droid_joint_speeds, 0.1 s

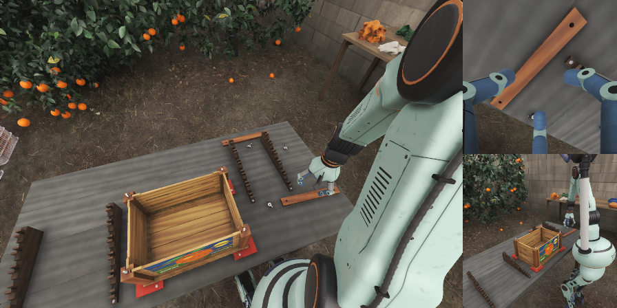R joints 38 16 132 11 26 -54, 264 -216 108, 0 0 -100, 99 11 0, 66, tips 0 -41 147, 35 20 147, -36 21 147. Torso joints 277. Base. Head -18 52. Camera 44 186 721, 59 -20 -79, -32 -95 0

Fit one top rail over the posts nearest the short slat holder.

[0.09, 0.32, -0.06, 0.34, -0.20, -0.13, 0.54, 0.000, 0.000, 0.000, 0.000, 0.000, 0.000, 0.000, 0.000, 0.000, 0.000, 0.000, 0.000, 0.00, 0.00, 0.00]
